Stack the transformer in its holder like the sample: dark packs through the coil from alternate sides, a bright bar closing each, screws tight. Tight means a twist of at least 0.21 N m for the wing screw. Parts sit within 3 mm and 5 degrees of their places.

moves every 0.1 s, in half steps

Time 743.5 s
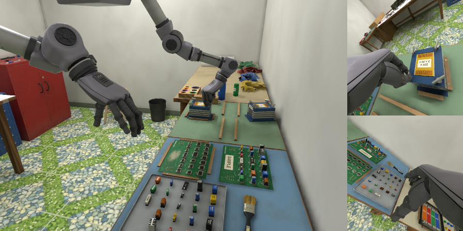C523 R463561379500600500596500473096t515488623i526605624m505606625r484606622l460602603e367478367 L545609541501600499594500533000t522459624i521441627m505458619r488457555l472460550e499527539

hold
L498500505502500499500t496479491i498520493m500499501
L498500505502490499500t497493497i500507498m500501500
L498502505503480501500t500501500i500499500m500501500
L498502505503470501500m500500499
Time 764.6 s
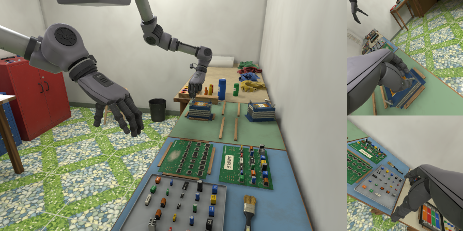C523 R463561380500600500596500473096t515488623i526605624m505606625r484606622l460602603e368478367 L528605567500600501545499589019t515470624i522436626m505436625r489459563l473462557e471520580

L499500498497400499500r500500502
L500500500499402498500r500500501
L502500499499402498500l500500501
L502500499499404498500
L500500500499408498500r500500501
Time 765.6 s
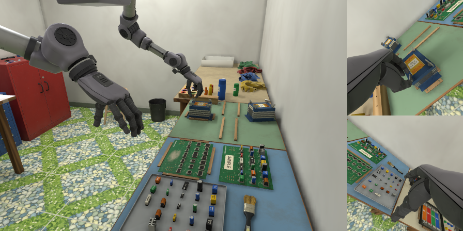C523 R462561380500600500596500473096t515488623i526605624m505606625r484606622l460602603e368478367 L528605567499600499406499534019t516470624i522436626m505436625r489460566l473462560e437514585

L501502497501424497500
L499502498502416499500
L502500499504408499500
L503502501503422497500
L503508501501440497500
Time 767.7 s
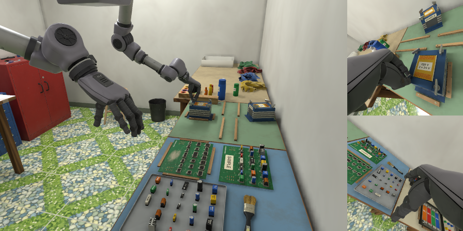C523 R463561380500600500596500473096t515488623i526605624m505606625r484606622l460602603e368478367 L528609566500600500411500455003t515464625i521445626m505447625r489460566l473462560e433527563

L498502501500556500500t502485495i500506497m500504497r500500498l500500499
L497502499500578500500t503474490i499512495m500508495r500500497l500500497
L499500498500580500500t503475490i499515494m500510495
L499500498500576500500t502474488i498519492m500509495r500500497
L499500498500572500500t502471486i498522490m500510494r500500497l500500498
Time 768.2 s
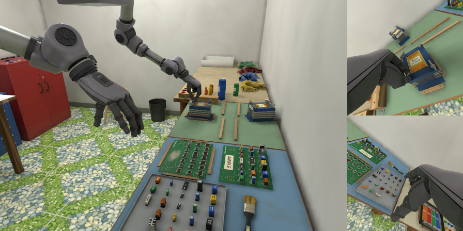C523 R462561380500600500596500473096t515488623i526605624m505606625r484606622l460602603e368478367 L528609567500600500401500515000t517460624i521443626m505450623r489460563l473462557e434520576

L499502498500574500500t501472486l500500498
L499502498501574502500t501471486r500500497l500500498
L499502498501578502500l500500498
L497502497499584503500
L497500497498592501500t500471486m500507496r500499497l500499498
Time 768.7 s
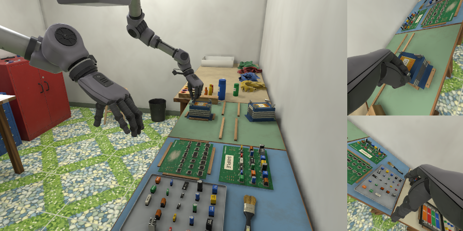C523 R463561380500600500596500473096t515488623i526605624m505606625r484606622l460602603e368478367 L528609567500600501443499582000t517459624i521443626m505451622r489460559l473462554e449513590

L497500497498598501500
L497502497499602503500
L497502499501606502500i498523489r500499499l500499499
L497500499501604502500
L496502499501606502500t499471486i498522490m500505497r500499499l500499499
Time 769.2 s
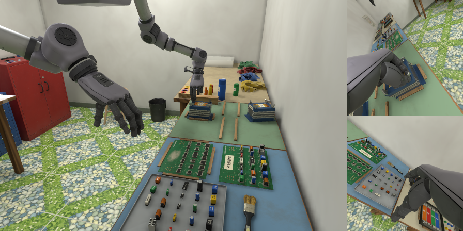C523 R463561380500600500596500473096t515488623i526605624m505606625r484606622l460602603e367478367 L528609566502600500524500597000t518460624i521442626m505453622r488458556l472461552e468519582

L496502499501608504500
L494502502503608503500t497471486i498521491m500503499l500499499
L494502502503604503500
L494500502503590503500
L494500502503566503500t495471485m500501499
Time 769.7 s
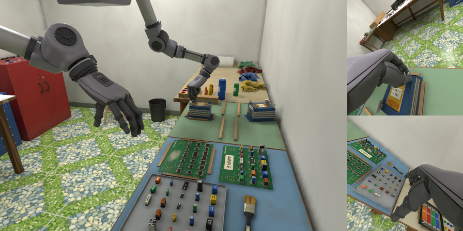C523 R463561379500600500596500473096t515488623i526605624m505606625r484606622l460602603e367478367 L528609566501600499594500533000t520460624i522440627m505455621r488457556l472460551e480528563

L495500504503540501500
Lt493471485i498523490m500499500
Lt493472486m500504497
hold
Lt494475488i498520492
L495500504503494501500t496489496i499508497m500501500
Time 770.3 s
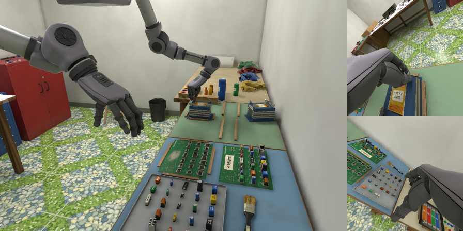C523 R463561379500600500596500473096t515488623i526605624m505606625r484606622l460602603e368478367 L528609566501600499597500523000t520460624i522440627m505456620r488457556l472460551e480529559

L495500504503482501500t499500500i500499500m500498501
L495502504503474501500t500501500
L497500503503466501500i500499500m500498501
L497494503503460501500t500501499i500499500m500498500
L497486503503454501500t500501499i500497500m500497500
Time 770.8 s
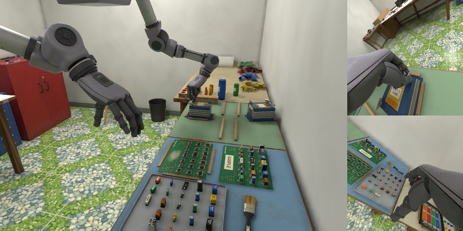C523 R463561379500600500596500473096t515488623i526605624m505606625r484606622l460602603e368478367 L527609566500600500588500548001t520462624i522439627m505453622r488457556l472460551e480527565

L498480501503440501500t499505500i500495500m500491501r500501502l500501502
L497480499500424500500t497509500i500495499m500486503r500501505l500501504
L497486492500410500500t496507500i500498499m500487503r500502508l500501504
L495494487500402500500t496504500i500500499m500492502r500502506l500501505
L495498481500398500500m500497501r500501505l500501504
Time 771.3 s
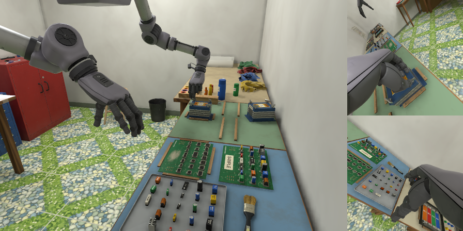C523 R463561380500600500596500473096t515488623i526605624m505606625r484606622l460602603e368478367 L527605565500600501535499594019t517470624i522435626m505438624r489460563l473461555e468519582

L495500481499398498500i500501500m500499501l500501504
L496500482499400498500i500501500m500499501r500500502
L494500483499400498500
L496500482499402498500
L495500481499404498500
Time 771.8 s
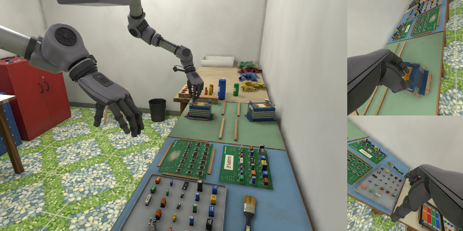C523 R463561380500600500596500473096t515488623i526605624m505606625r484606622l460602603e368478367 L526605560499600502446498584019t515471624i522436626m505436625r489460566l473462559e448512590

L498500482499408496500
L498498482499414496500
L498498482501416497500
L498500484501414497500
L498500484501412497500
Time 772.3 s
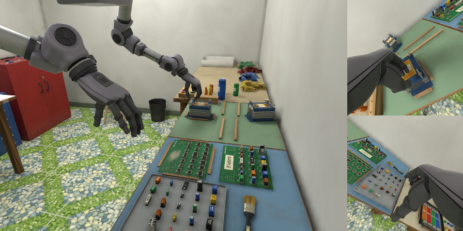C523 R462561379500600500596500473096t515488623i526605624m505606625r484606622l460602603e367478367 L525605556498600500402498518019t515471624i522436626m505436625r489460566l473462559e430521572

L496498482501408497500
L498498482501402497500
L498500482501400497500
L498498482501398497500
L496498482502398499500
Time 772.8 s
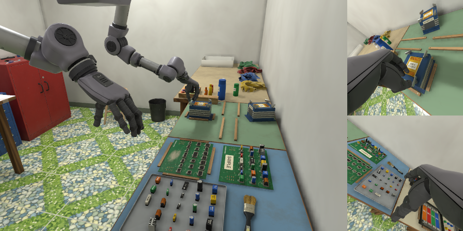C523 R462561379500600500596500473096t515488623i526605624m505606625r484606622l460602603e367478367 L524605552499600499425499434019t515471624i522436626m505436625r489460566l473462559e428531546

L496500484502404499500
L497502486504418499500
L498508488502442499500
L498518494502466499500
L499524498
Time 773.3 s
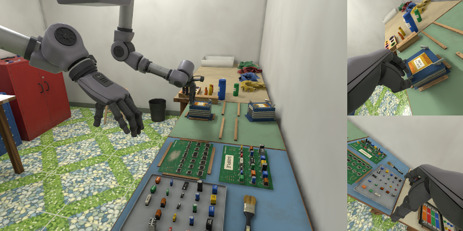C523 R463561379500600500596500473096t515488623i526605624m505606625r484606622l460602603e367478367 L523607549500600500479500402019t515471624i522436626m505436625r489460566l473462559e439535532

L500516500501496502500
L500506500
L500500500500500500500
hold
L500500500t500499500i500502500m500501500
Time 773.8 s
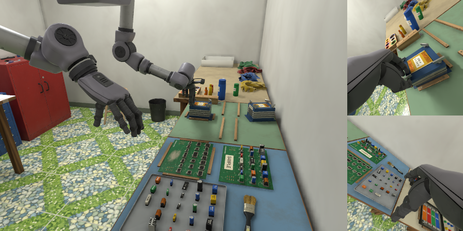C523 R462561380500600500596500473096t515488623i526605624m505606625r484606622l460602603e368478367 L523609549500600501480500402019t515471624i522436626m505436625r489460566l473462559e440536532

Lt500496500i499506500m500505500
L501498502
L498498501500502500500t500496500i499506500m500505500
Lt500496500i499506500m500505500
L500500500500502500500i499506500m500505500
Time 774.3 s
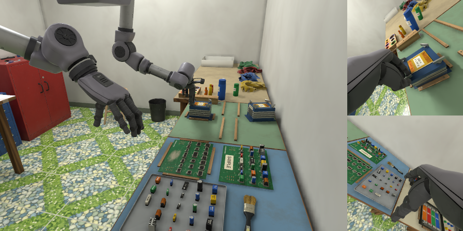C523 R462561380500600500596500473096t515488623i526605624m505606625r484606622l460602603e368478367 L523609549500600501479500402008t516466624i521443626m505443625r489460566l473462559e440536532

L500500500t499496500i499506499m500505500
L500500500500502500500t499496500m500505500
L500500500500506500500t500496500i500502499
L500500500500516500500t501491497i499507498m500505497
L499500498500530500500t503479491i499513495m500510494r500500497l500500498
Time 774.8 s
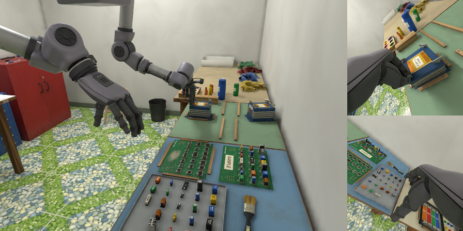C523 R463561380500600500596500473096t515488623i526605624m505606625r484606622l460602603e368478367 L523609549500600501473500404000t515463625i521447626m505448626r489460566l473462559e439535533

L499502498500556500500t504469484i498518491m500514490
L500502500498582501500t504471485i498519491m500513492r500500497l500500497
L500500500498596501500t504471486i498520491m500514492r500500497
L499500498500596500500l500500498
L499500498499598498500r500500497l500500498
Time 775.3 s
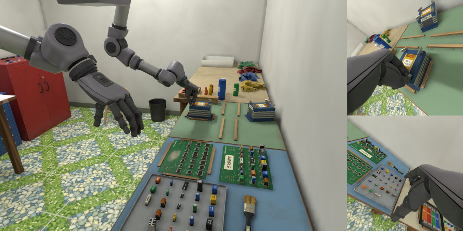C523 R463561380500600500596500473096t515488623i526605624m505606625r484606622l460602603e368478367 L523609549499600501415500447000t515461624i521447626m505449625r489460561l473462556e427530545

L497500499498598501500
L497500499498594501500r500499497l500499498
L497500499498588501500
L497500499498588501500
L497500499498586501500r500499498l500499498
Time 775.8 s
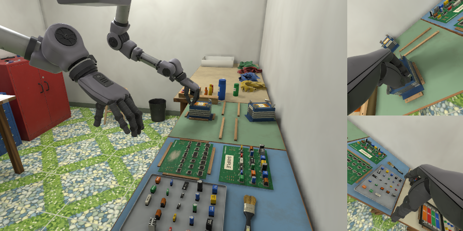C523 R463561380500600500596500473096t515488623i526605624m505606625r484606622l460602603e368478367 L523609548500600501405500531000t515461624i521447626m505449625r488459558l473461553e428524565

L496500499499590503500
L496500499499594503500
L496500499499600503500m500513493r500499499l500499499
L496500499499600503500
L496500501499600504500
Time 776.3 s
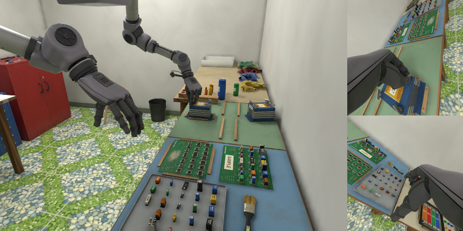C523 R463561380500600500596500473096t515488623i526605624m505606625r484606622l460602603e368478367 L522609548501600501463499593000t515461624i521448626m505449625r488458555l472460551e446520581

L496500501499600504500
L496500501499600504500
L496500501499598503500
L496500501501590502500
L497500503501570502500
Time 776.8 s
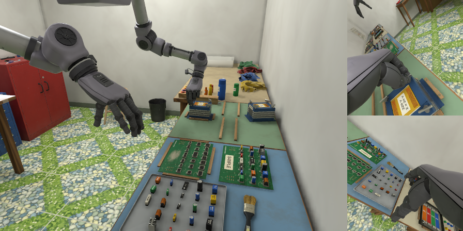C523 R463561379500600500596500473096t515488623i526605624m505606625r484606622l460602603e367478367 L522609548501600500551500586000t515461624i521448626m505450625r488457555l472459551e465528570

L499498503501546502500
L498498501501520502500
hold
hold
hold
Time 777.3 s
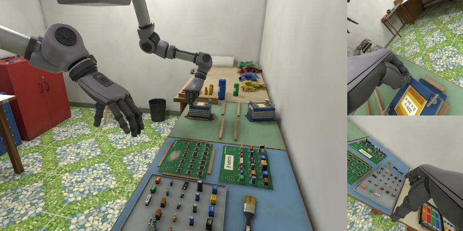C523 R463561379500600500596500473096t515488623i526605624m505606625r484606622l460602603e368478367 L522609548500600500568500574000t515461624i521448626m505450625r488457555l472459551e468530565

L498500501502504499500
L498500501502530499500
L499500503500554500500
L499500503501552502500
L498498501501540502500
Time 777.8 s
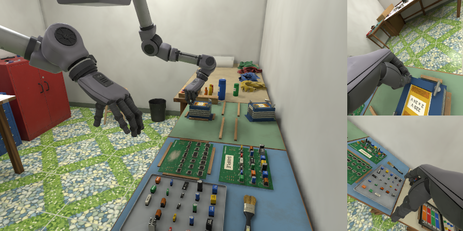C523 R463561379500600500596500473096t515488623i526605624m505606625r484606622l460602603e367478367 L522609548500600500588500547000t515461624i521448626m505450625r488457555l472459551e472532557

L498498501500520500500
hold
Lt504469485i498520491m500511494
L498500501502500499500
hold
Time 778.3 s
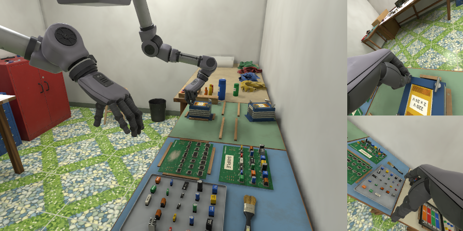C523 R463561379500600500596500473096t515488623i526605624m505606625r484606622l460602603e368478367 L522609548500600500591500541000t515461624i521448626m505450625r488457555l472459551e472533554

hold
hold
L500500500500488500500t502482493i499511495m500506496
L500500500500474500500t500498500i500501500m500501500
L498500501499466498500t500501500i500499500m500499500
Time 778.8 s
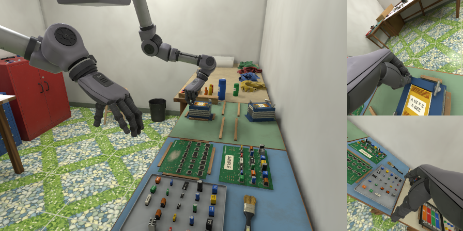C523 R463561379500600500596500473096t515488623i526605624m505606625r484606622l460602603e368478367 L522609548500600501585500552000t515463625i521448626m505448626r488457555l472459551e472532556

L498498501499462498500i500499500
L500488500500456500500t501500499i500496500m500500499
L501478502500446500500t501500499i500497500m500500499
L503478501499430498500t501502499i501493500m500497499
L502484499499412498500t500507500i501488500m500490499r500502505l500502503
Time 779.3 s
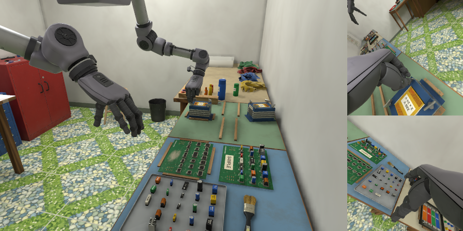C523 R463561380500600500596500473096t515488623i526605624m505606625r484606622l460602603e368478367 L522606548500600501555499584003t515465624i521448626m505446625r488457555l472459551e464527570

L501492497497404499500t500508500i501487500m500489499r500501506l501503505
L501496497497398499500t500505500i501491499m500492500r500500507l501502506
L502498499499398498500t500501501r500501506l500501505
L502500499499396496500m500500501
L501500497499396496500r500501503l500500502
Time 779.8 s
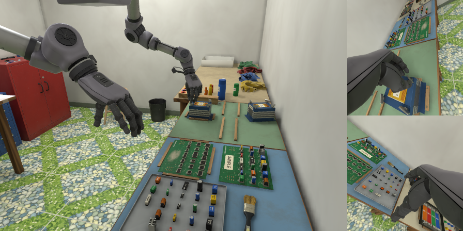C523 R463561380500600500596500473096t515488623i526605624m505606625r484606622l460602603e368478367 L522605549499600502456498590020t515471625i522436625m505436625r489460565l473462558e447518584

L501498497499394496500t500499500
L501498497499398496500i500501501
L501498497499406496500
L503498497501408496500
L503498497501406497500
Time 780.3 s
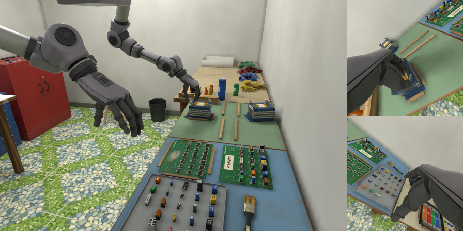C523 R462561380500600500596500473096t515488623i526605624m505606625r484606622l460602603e368478367 L522605548499600500402499520019t515470625i522436626m505436626r489460566l473462559e427522567

L503500497501404497500
L502500499501400497500
L502502499501408497500
L504504499501428497500
L503512501501456497500
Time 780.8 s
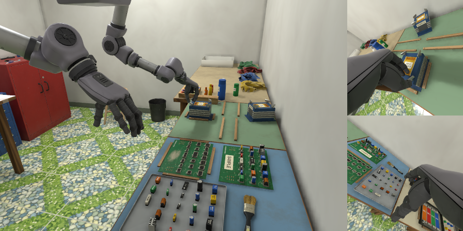C523 R463561379500600500596500473096t515488623i526605624m505606625r484606622l460602603e367478367 L523606548500600500417500445019t515470625i522436626m505436626r489460566l473462559e425529546

L500524500500482500500
L500522500500496500500
hold
hold
Lt500499500i500502500m500501500
L500502500t500495500i499506500m500504500
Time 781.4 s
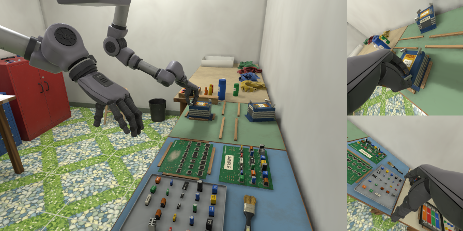C523 R462561380500600500596500473096t515488623i526605624m505606625r484606622l460602603e368478367 L523609548500600500419500441019t515470625i522437626m505436626r489460566l473462559e427531544

Lt500494500i499507500m500505500
L500502500500502500500t500494500i499507500m500506500
Lt500494500i499507500m500506500
Lt500495500i499506499m500506500
L500500500500502500500t500500499m500506500
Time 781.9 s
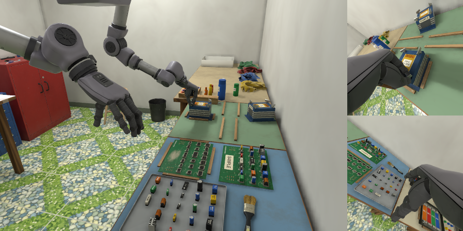C523 R462561380500600500596500473096t515488623i526605624m505606625r484606622l460602603e368478367 L523609548500600500418500442003t515463625i521446627m505445626r489460566l473462559e427531544

L500502500500504500500t500493498i499506498m500503499
L500502500500506500500t501490497i499507498m500502498r500500499l500500499
L499500498500516500500t501489497m500502498r500500498l500500498
L497500499500530500500t501491497r500500497
L500502500500558500500i499508497l500500498
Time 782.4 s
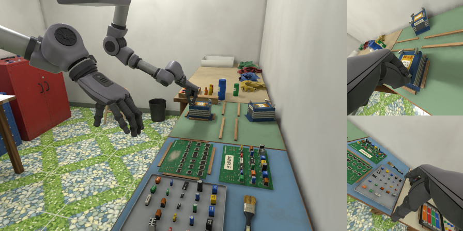C523 R463561380500600500596500473096t515488623i526605624m505606625r484606622l460602603e368478367 L523609548500600500411500454000t515461624i521446627m505446625r489460564l473462558e426530547

L500502500500584500500t501491497m500503498r500500498
L498500501500592500500t501490497i499509497r500499498l500499498
L497500499500588500500t501488496
L498502501500586500500t501487496i499511496m500503499
L498502501501586502500t501487495m500504498r500500499
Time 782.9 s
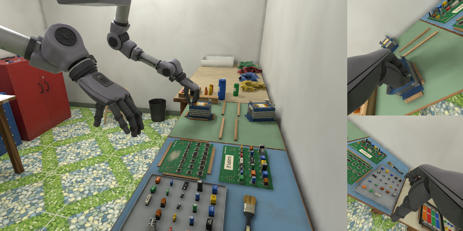C523 R463561380500600500596500473096t515488623i526605624m505606625r484606622l460602603e368478367 L523609548501600501405500532000t516461624i521446627m505447624r488459561l473461555e428524565

L497502499499588503500t501486495i499512495
L497502499499596503500t501485495i499513495m500504498l500500499
L497502499499600503500t501484494i499514495r500500499
L497500499498590501500t501483493i499516494
L497500499498566501500t500482492l500500499
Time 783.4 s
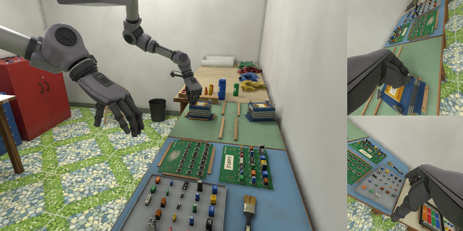C523 R463561380500600500596500473096t515488623i526605624m505606625r484606622l460602603e368478367 L523609548501600501461500592000t517461624i521445627m505450623r488459560l473461554e446520581

L497500499499536503500t499480492i498518492r500500499
L497500499499514503500
Lt499478491i498519492r500499499
Lt500477490i498520492m500502499r500499499l500499499
L497502499501504502500t500476489i498521491
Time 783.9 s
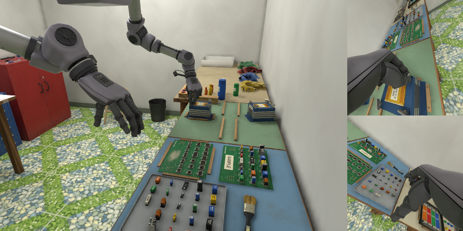C523 R463561380500600500596500473096t515488623i526605624m505606625r484606622l460602603e368478367 L523609548501600500477500597000t517461624i521445627m505450623r488458559l473461553e450521581

L497502499501540502500
L496502499501580502500t500474488i498522490m500503499r500500499l500500499
L496502499501602502500
L496502501501604502500t499472487i498524489r500500499
L496502501501606502500
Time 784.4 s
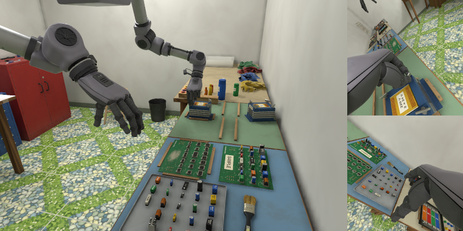C523 R463561380500600500596500473096t515488623i526605624m505606625r484606622l460602603e367478367 L522609548501600500535500594000t518461624i521444627m505452623r488458558l472461552e464527571

L495502504503604501500t498470485i498524490r500499499
L495502504503584501500i498525489m500507495l500499499
L495502504503566503500
L495502504503538503500
L496502506503514501500t495471485m500501499r500500499
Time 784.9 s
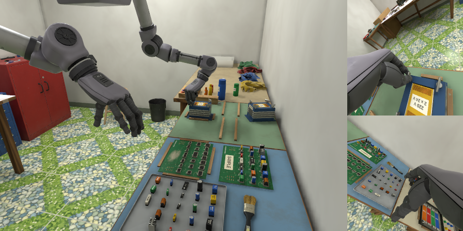C523 R463561379500600500596500473096t515488623i526605624m505606625r484606622l460602603e367478367 L522609548500600499591500542000t521460624i521443627m505458619r488457557l472460551e472533555

Lt494470485m500499501
hold
Lt496476489i498521492
L496502506502492499500t497490497i499508498
L496502506502480499500t500501500i500499500m500500499
